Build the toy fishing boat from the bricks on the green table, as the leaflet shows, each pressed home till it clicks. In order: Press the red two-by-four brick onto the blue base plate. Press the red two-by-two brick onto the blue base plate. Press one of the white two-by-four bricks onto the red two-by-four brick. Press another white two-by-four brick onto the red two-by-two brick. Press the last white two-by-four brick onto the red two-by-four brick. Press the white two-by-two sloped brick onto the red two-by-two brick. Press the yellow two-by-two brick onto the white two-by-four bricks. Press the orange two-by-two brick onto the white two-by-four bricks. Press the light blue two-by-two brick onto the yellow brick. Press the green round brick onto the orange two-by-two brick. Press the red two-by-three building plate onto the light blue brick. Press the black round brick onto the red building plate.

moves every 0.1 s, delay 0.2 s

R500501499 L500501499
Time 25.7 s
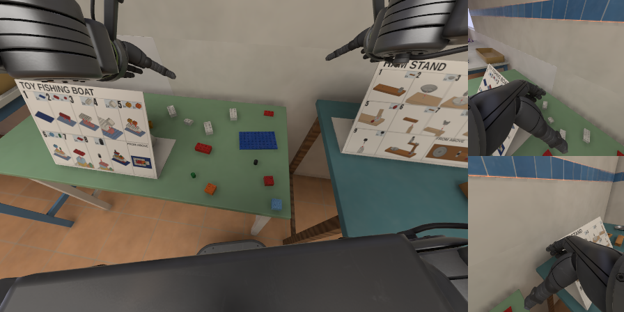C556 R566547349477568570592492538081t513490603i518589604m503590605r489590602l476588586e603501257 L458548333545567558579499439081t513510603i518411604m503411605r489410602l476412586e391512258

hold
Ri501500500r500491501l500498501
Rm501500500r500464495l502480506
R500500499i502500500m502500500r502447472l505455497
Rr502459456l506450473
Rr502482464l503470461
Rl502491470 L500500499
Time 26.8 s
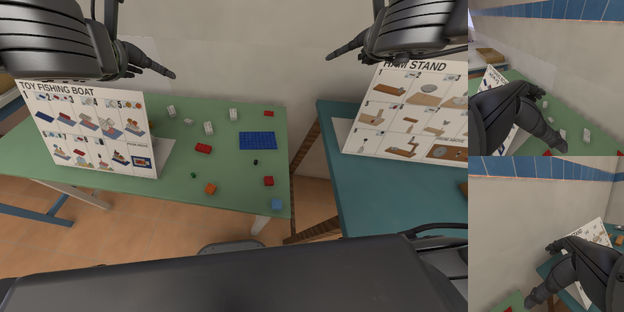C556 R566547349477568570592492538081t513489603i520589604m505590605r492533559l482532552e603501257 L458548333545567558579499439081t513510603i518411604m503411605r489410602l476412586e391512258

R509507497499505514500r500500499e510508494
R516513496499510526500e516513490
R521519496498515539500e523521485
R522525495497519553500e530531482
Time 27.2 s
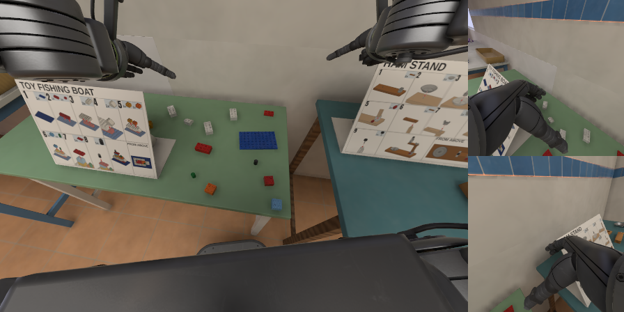C556 R567548349475567570593497536081t513489603i520589604m505590605r492534556l482532551e605502256 L458548333545567558579499439081t513510603i518411604m503411605r489410602l476412586e391512258

R520530495496524566500e535541481
R514533497495528579500e538552482
R505535500493532590500e539564485
R494534505489535601500e536575492
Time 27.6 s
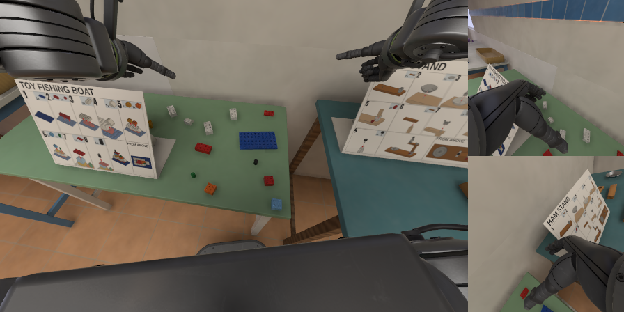C556 R574555348456547576583554515081t513489603i520589604m505590605r492534555l482532551e616514250 L458548333545567558579499439081t513510603i518411604m503411605r489410602l476412586e391512258

R481532512483536610500e530584502
R467528519475536617500e522592514
R453525527466533622500
R439522534456529624500e497595545
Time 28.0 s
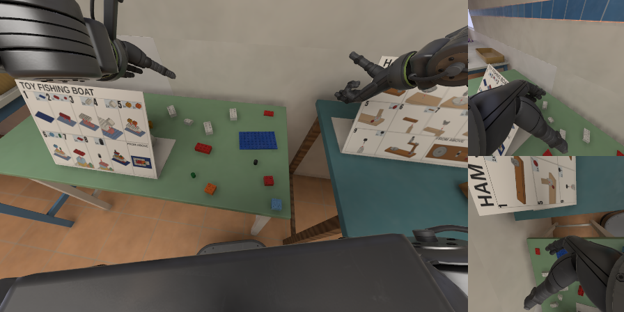C556 R573563350455510589505599491081t513489603i520589604m505590605r492534555l482532551e625532248 L458548333545567558579499439081t513510603i518411604m503411605r489410602l476412586e391512259

R424521539445524622500e482589559
R405522540435517616500e466579573
R385525537427510607500e451563584
R367528528421505595500
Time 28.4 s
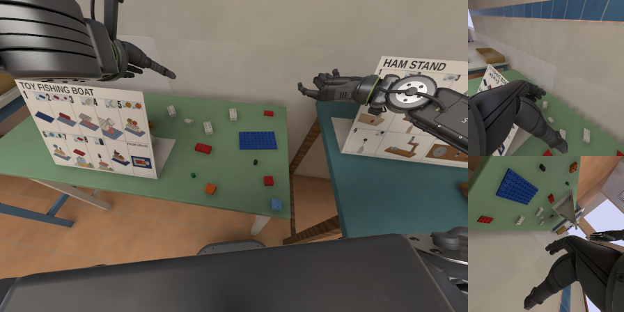C556 R558571360482509598404518480081t513489603i520589604m505590605r492534555l482532551e626562259 L458548333545567558579499439081t513510603i518411604m503411605r489410602l476412586e391512258

R354533514417502580500e427525590
R348539496415502563500e418505587
R352546478417503545500e412488579
R365553464423507527500e409472569
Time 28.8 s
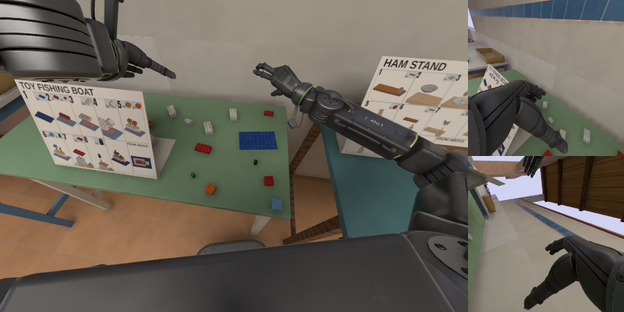C556 R519580370454551573445419521081t513489603i520589604m505590605r492534555l482532551e609579285 L458548333545567559579499439081t513510603i518411604m503411605r489410602l476412586e391512258

R387558455431512512500e409459557
R414561452441518499500e412452544
R442560456453523490500e419449531
R468555464465526484500e425449520
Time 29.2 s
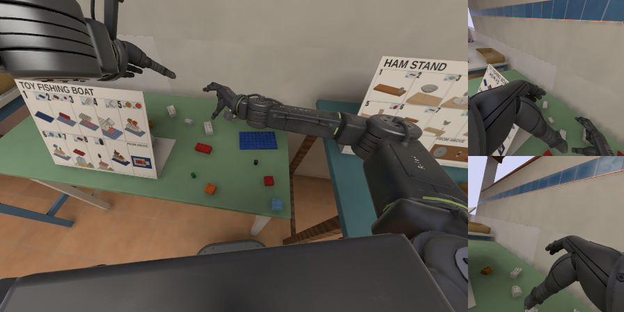C556 R474596360430568521478452585081t513489603i520589604m505590605r492534555l482532551e582574308 L458548333545567559579499439081t513510603i518411604m503411605r489410602l476412586e391511258

R489547473476528482500e432450511 Le500499499
R504537483485528482500e441454504
R512527491492526483500e449460499
R515518497496522485500e461470497
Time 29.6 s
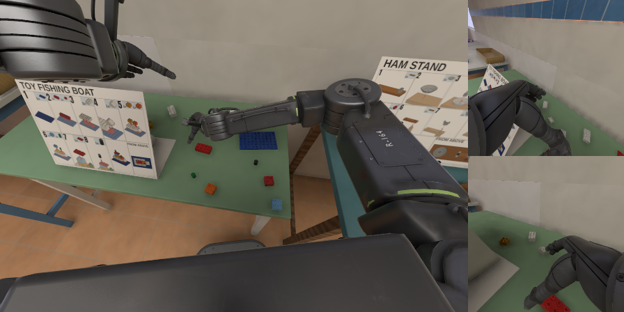C556 R460614347441581503499496600081t513489603i520589604m505590605r492534555l482532551e558560316 L458549333545567559579499439081t513510603i518411604m503411605r489410602l476412586e391511258

R514511499499517489500e470478496
R510506500500511493500e481487497
Re489492498
R503501499500502498500
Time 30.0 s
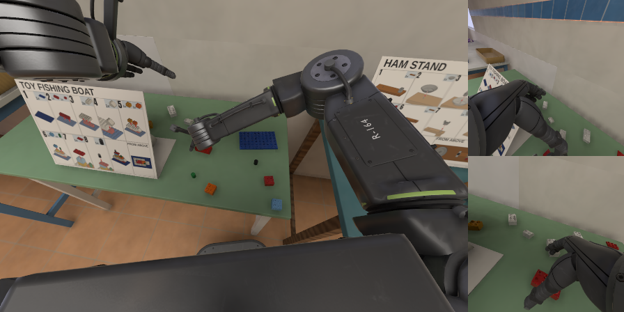C556 R464622345457590510525501597081t513489603i520589604m505590605r492534555l482532551e544549316 L458548333545567559579499439081t513510603i518411604m503411605r489410602l476412586e392511258

R502501499
R501501499
hold
hold
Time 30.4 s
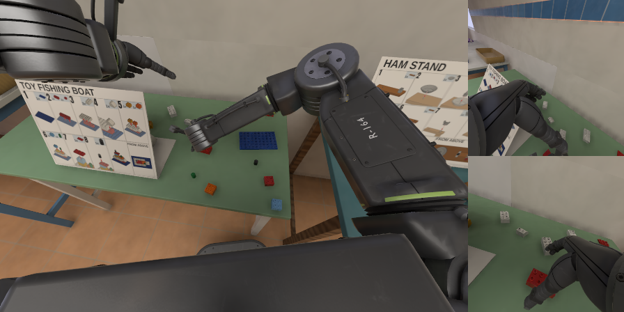C556 R466623346461591512530500596081t513489603i520589604m505590605r492534555l482532551e542547316 L458549333545567558579499439081t513510603i518411604m503411605r489410602l476412586e391511258

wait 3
R501501499
hold
hold
Rt500503501i500494501m500497500
Rt500509501i500488501m500491500e503506501
Rt500512501i500486500m500488500
Rt500512500i500490500m500488500
Rt500509500m500495500
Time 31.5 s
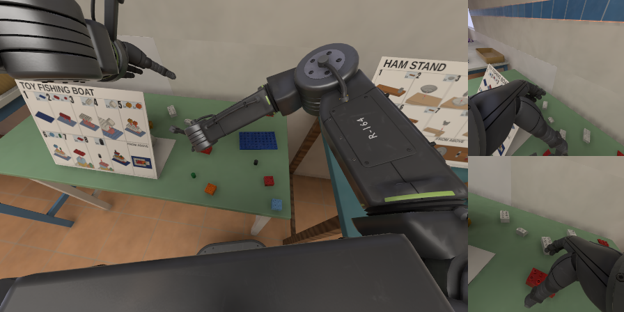C556 R466623345461591512529500596078t513493604i520582605m505586605r492534555l482532551e542548316 L458549333545567558579499439081t513510603i518411604m503411605r489410602l476412586e392511258

Rm500495500
Rt500504500i500497500m500498500l500501499
Rt500509500i500495500m500495500r500500499l501501498
R502501498t500503500i500497500m500496500r500500501l501500500
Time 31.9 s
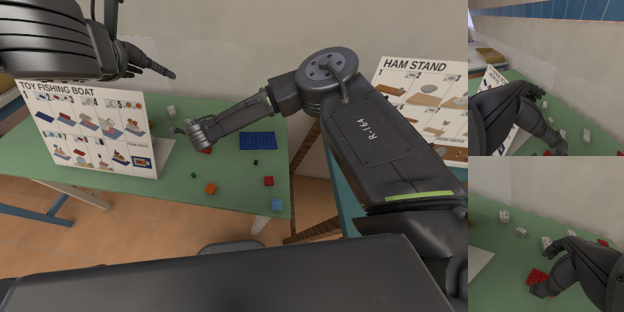C556 R466623345461591512529500596054t513506605i520572605m505574605r492534555l482532551e543549316 L458548333545567558579499439081t513510603i518411604m503411605r489410602l476412586e391511258

R505506498t500502500i500498500m500495500r500500501e508508501
R510512498501499500500t500503500i500498500m500498500r500500501e513518503
R510521499t500510499i500494499m500496499r500500498l500500498e513525502 Le499502502
R509528499t500501500i500499500m500498500r500500499l500500499e511530502 Le498501502
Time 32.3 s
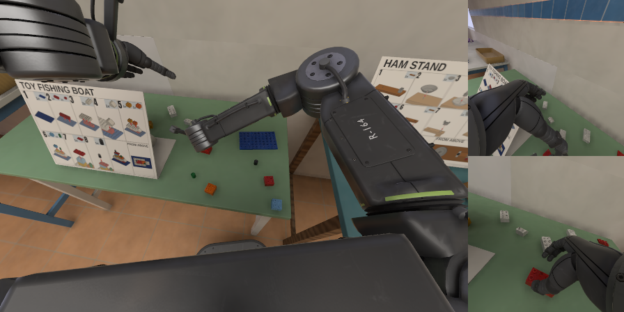C556 R466623345461591512529500596045t513511605i520568605m505570605r492534556l482533550e543549316 L458548333545567558579499439081t513510603i518411604m503411605r489410602l476412586e392511258

R506527499t500497500m500499500l500500501e507529500
R503520499i500503500r500500501l500500501e505523500
R502511499t500497500e504515500
Re502509500 Le500501499
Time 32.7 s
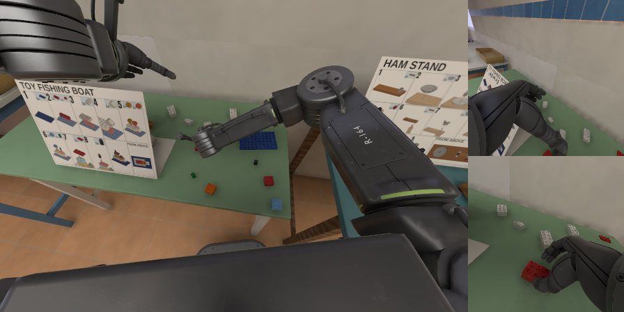C556 R469631345461591512529500596041t513514605i520566605m505567605r492534555l482533550e547560316 L458549333545567558579499439081t513510603i518411604m503411605r489410602l476412586e391512258

hold
R500501499
hold
hold
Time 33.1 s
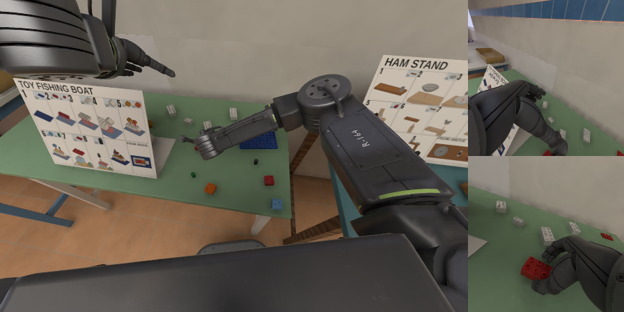C556 R469632345461591512529500596043t513512604i520567605m505567605r492534555l482533550e548561316 L458548333545567558579499439081t513510603i518411604m503411605r489410602l476412586e391512258

R500502500500501500500t500503500i500497500m500497500
R500503500t500505500i500495500m500495500
R500503500499501500500t500505500m500495500
Rt500505500i500496500m500495500
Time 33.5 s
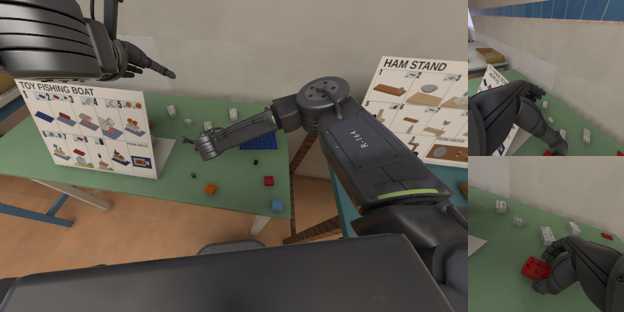C556 R469633345461591512529500596038t513514605i520565605m505564605r492534555l482533550e547562316 L458548333545567558579499439081t513510603i518411604m503411605r489410602l476412586e391512258

Rt500504500i500496500m500495500
R500501499t500504500i500496500m500495500
Rt500499500i500496500m500501500
Rt500501500i500501500m500499500
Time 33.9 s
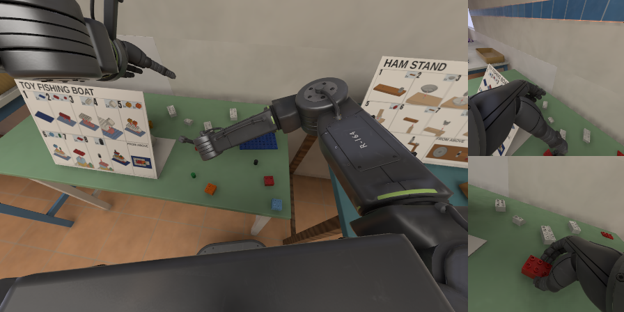C556 R469634345461591512530500596030t513518605i520560605m505560605r492534555l482533550e547562316 L458548333545567558579499439081t513510603i518411604m503411605r489410602l476412586e391512258

Rt501513497i499496499m500494498r500500499l500500499
R502499499t502525493i499490498m500488496r500500497l500500498
R508489501500499501500t503531488i499485496m499485494l501500498
R517478503500497501500m499484494r500500498l501501498
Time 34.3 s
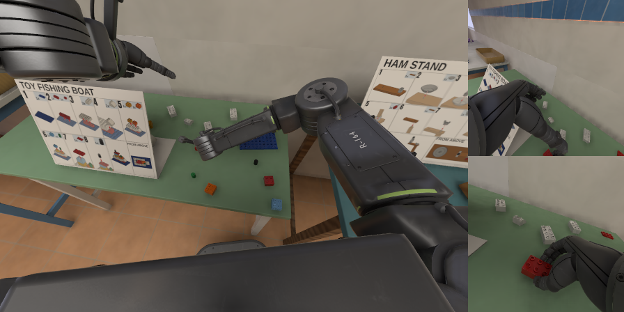C556 R469634345461591512530500596028t513519604i520559605m505559605r492534555l482533550e547562316 L458548333545567558579499439081t513510603i518411604m503411605r489410602l476412586e391512258

R533473507500494500500i498484495m499483493r500500498l501501498e540475501
R549474511500491500500r500500498l500500498e554472497
R561481514500489500500t502529489r500500498l500500498e564474492
R567487515500489500500e571479486
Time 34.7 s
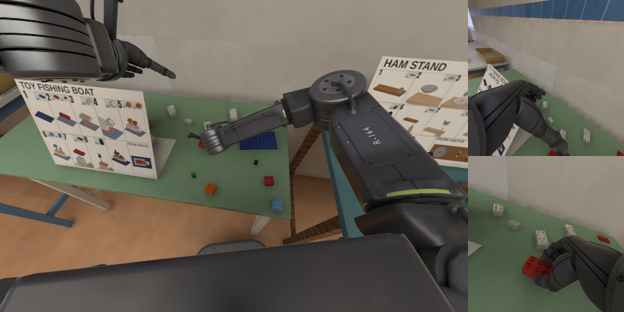C556 R475628347460591510526500597026t513521604i520559605m504559605r492534552l483534547e553559317 L458548333545567558579499439081t513510603i518411604m503411605r489410602l476412586e391512258

R569493515500489500500i498488497r500500498l500500498e570485481
R570497515500489500500e565488477
R570501516500488500500e563490473
R569504515500488500500r500501499l500501499e557495471
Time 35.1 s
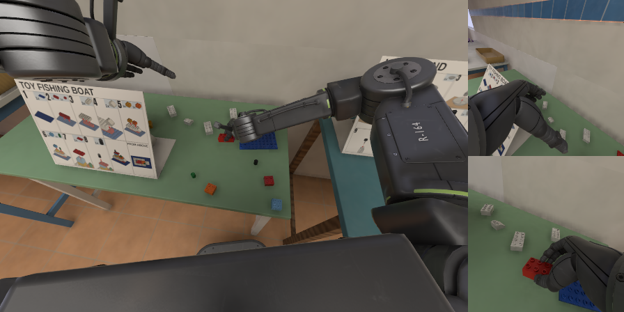C556 R495623352459591506514500599024t513521604i519557605m504559605r492534550l482533545e574551313 L458548333545567558579499439081t513510603i518411604m503411605r489410602l476412586e391512258

R560504513500490500500e548501473
R547504510500492500500e537503477
R530503506e521503486
Rt501529489r500501499l500501499e510501493
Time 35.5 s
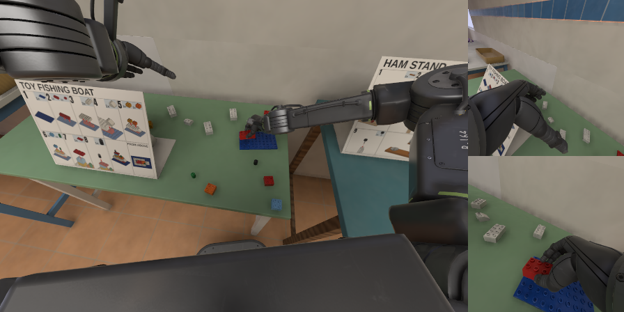C556 R515624356459591501502500600024t513521604i519557605m504559605r492534548l482534544e592550305 L458549333545567558579499439081t513510603i518411604m503411605r489410602l476412586e391512258

hold
hold
hold
hold
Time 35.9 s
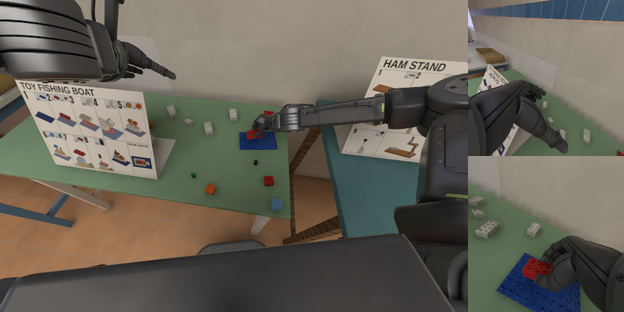C556 R521625358459591499499500600024t512521604i519557605m504559605r492535547l482535543e598550302 L458549333545567558579499439081t513510603i518411604m503411605r489410602l476412586e391512258

R502502499503500506500
R503503498505499513500
R505504497507498518500
R506505497508498519500
R505511498506499514500
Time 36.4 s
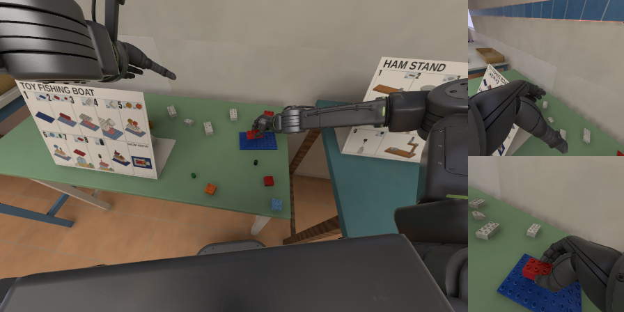C556 R521625358454589501499498600024t512521604i519557605m504559605r492535547l482535543e600553300 L458549333545567558579499439081t513510603i518411604m503411605r489410602l476412586e391512258

R504517498
R502518499
R501515499
R501510499
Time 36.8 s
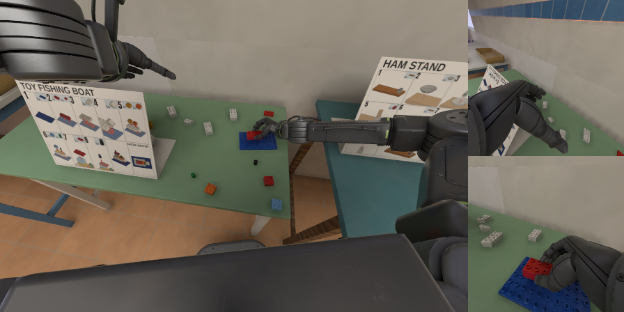C556 R522628357440580506498491600024t512521604i519557605m504559605r492535547l482535543e605563295 L458549333545567558579499439081t513510603i518411604m503411605r489410602l476412586e391512258

R502505499
R501502500
R499502501
R498502500
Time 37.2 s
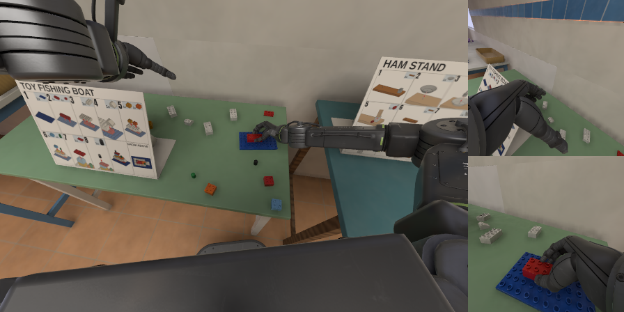C556 R522631357440579506498491600024t512521604i519557605m504559606r492535547l482535543e606567294 L458549333545567558579499439081t513510603i518411604m503411605r489410602l476412586e391512258

R497502499
R498501497t501528489i499488496m501482492r499501499
R500501496
R502501497
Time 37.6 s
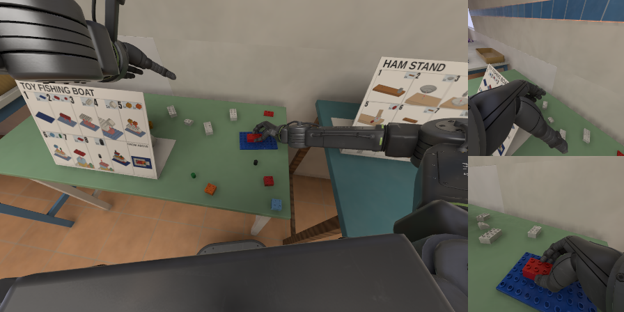C556 R522631358440579506498491600024t512521604i519557605m504559606r492535547l482535543e605567294 L458549333545567558579499439081t513510603i518411604m503411605r489410602l476412586e391512259

R503502500
R501503501
R499504501
R498507500
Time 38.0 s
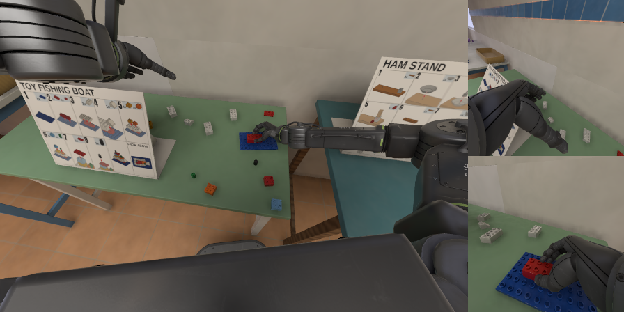C556 R523631357440579506498491600024t512521604i520556605m505559605r491536547l481535543e606567294 L458549333545567558579499439081t513510603i518411604m503411605r489410602l476412586e391512259

R498510500
R498512500
R498513500500500500500
R497513500
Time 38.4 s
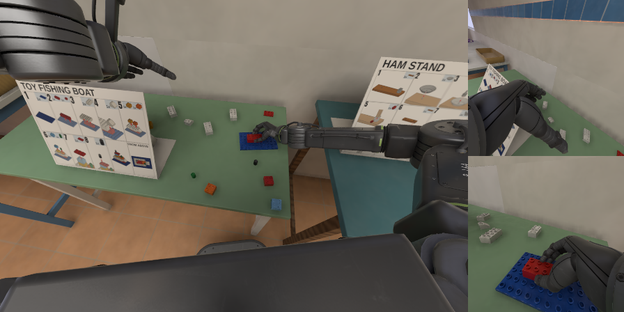C556 R522632358439579506498491600024t512521604i520556604m505559605r491536547l481535543e605568294 L458549333545567559579499439081t513510603i518411604m503411605r489410602l476412586e391512259

R497512500t503530488m499484494
R496511500
R495510500
R496507500
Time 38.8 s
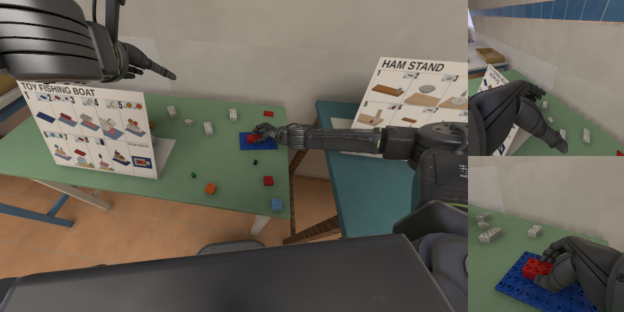C556 R522633358439579507498490599024t513521604i520556604m505559605r491536547l481535543e605569294 L458549333545567559579500439081t513510603i518411604m503411605r489410602l476412586e391512259

R498505500e498497503
hold
hold
hold
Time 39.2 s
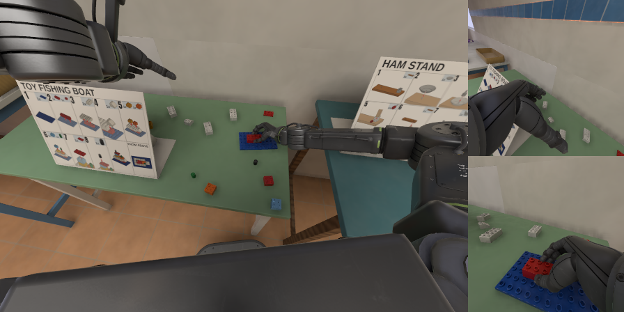C556 R522632358439579507498490599024t513521604i520556604m505559605r491536547l481535543e605569294 L458549333545567559579499439081t513510603i518411604m503411605r489410602l476412586e391512259

R498505500
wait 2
R499501500t501515496i499494499m500491497
R500498499t500499500i500499500m500499500
Ri500501500m500501500
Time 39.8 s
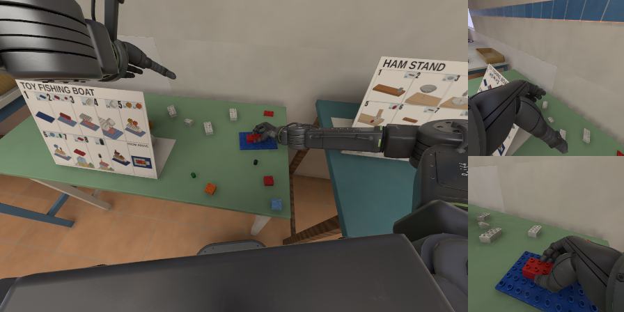C556 R522632358439579506498490600025t513521604i520557604m505559606r491536547l481535543e605568294 L458548333545567559579499439081t513510603i518411604m503411605r489410602l476412586e391512259

R500498499t500499500i500502500m500501500
R500498499t500499500i500502500m500502500
R501495499t500498500i500503500m500502500
R503483497t500492500i500509501m500508500r500499503l500499503
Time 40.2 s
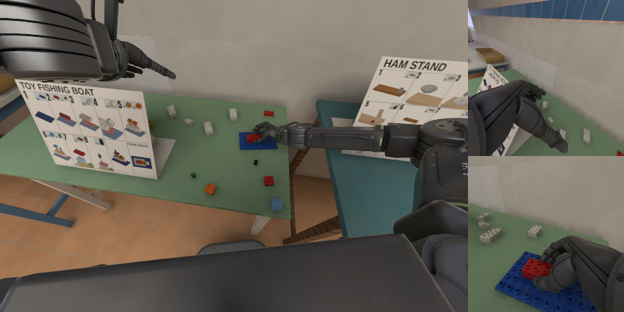C556 R522632357439579506498491600029t513518604i520558604m505561606r491536547l481535543e605567294 L458548333545567558579499439081t513510603i518411604m503411605r489410602l476412586e391512258

R508470493500499499500t500489500i500513501m500510499
R520461483499497497500i500509500r500499506l501498505
R532458472499495496500r500499504l500500503
R544463462499494495500r500500503l500500502
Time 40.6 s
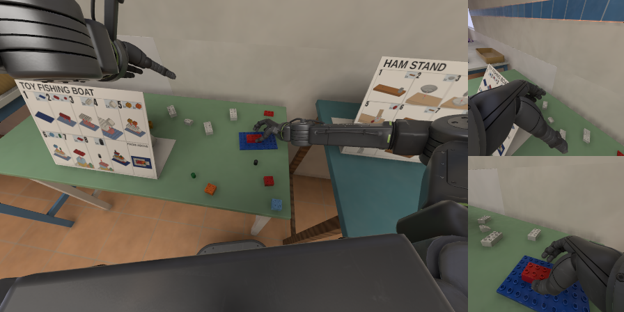C556 R524626356440580506498491600047t513510604i520569606m505570605r491535550l481534545e607564293 L458549333545567558579499439081t513510603i518411604m503411605r489410602l476412586e391512258

R551470456498494495500r500500502l500500501e540476439
R554477452498494495500e539495427
R554483450498493495500l501500501e536512419
R554487449498493495500r500500501
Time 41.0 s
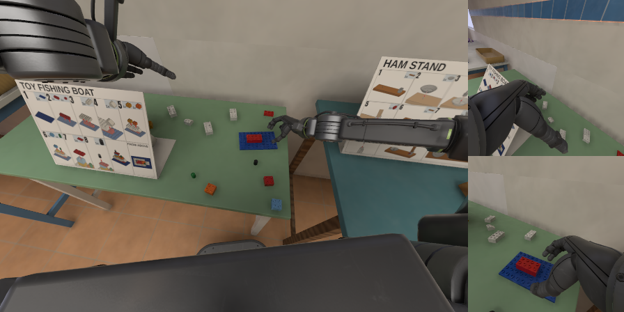C556 R538615345445583502492492599052t513507604i520571605m505572605r491534554l481534548e617553281 L458549333545567558579499439081t513510603i518411604m503411605r489410602l476412586e391512258

R555491448498493495500e521527412
R556493448498492495500l500500501e513525412
R557495447499492495500r500499501
R558496448499492494500l500499501
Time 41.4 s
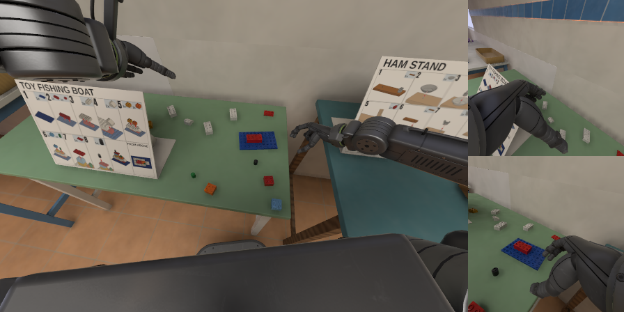C556 R558610328450587497485494599052t513507604i520571605m505572605r491534555l482534549e628560248 L458549333545567558579499439081t513510603i518411604m503411605r489410602l476412586e391512259

R558497448499493494500
R558498448499493494500e484517429
R559499448499494494500e480515434
R559499448499494494500e477515440
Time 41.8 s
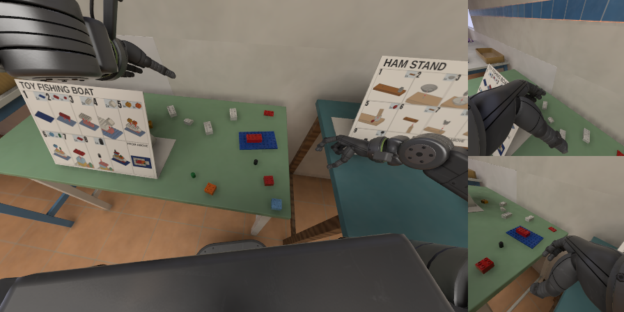C556 R574609315455589494479496598052t513507604i520571605m505572605r491533556l482533550e628564229 L458548333545567558579499439081t513510603i518411604m503411605r489410602l476412586e391512258

R557500449499494494500e477511449
R550499456499494495500e480508460
R540499465499495496500
R526499477
